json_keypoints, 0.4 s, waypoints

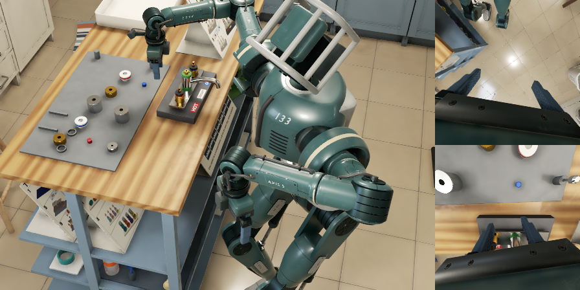R 258 -562 124, 0 1 -100, -47 -88 0, 57. L 343 237 257, 0 0 -100, 0 100 0, 110. Base. Camera 768 1090 1485, -29 -64 -71, -91 41 0
{"right": {"points": [258.6, -562.7, 243.6, 276.3, -528.1, 123.8, 240.1, -595.6, 123.4]}, "left": {"points": [342.9, 236.6, 377.0, 343.0, 301.6, 257.0, 343.2, 171.6, 257.0]}, "base": [0.0, 0.0, 0.000]}

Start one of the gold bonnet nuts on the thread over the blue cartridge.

{"right": {"points": [400.8, -631.1, 196.2, 407.4, -593.4, 76.2, 395.2, -669.0, 76.2]}, "left": {"points": [343.1, 236.6, 376.9, 343.1, 301.5, 256.8, 343.3, 171.5, 256.9]}, "base": [-0.1, -0.1, 0.000]}
